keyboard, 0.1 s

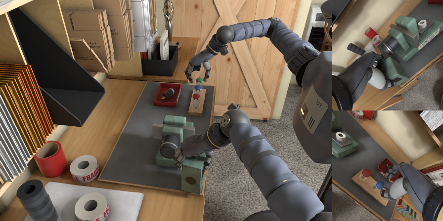R 116 607 1042, 0 100 0, -100 0 1, 44, tips 16 17 124, 24 76 125, 7 76 125, -10 40 66, -21 39 60. L 61 625 563, 0 100 0, 93 0 -37, 53, tips 15 -14 124, 20 -82 125, 4 -82 125, -13 -82 121, -28 -81 110. Base. Camera 751, -3 60 80, 100 4 0

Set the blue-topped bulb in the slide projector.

R> d1 f1 thumb 0 1 0 L> x15
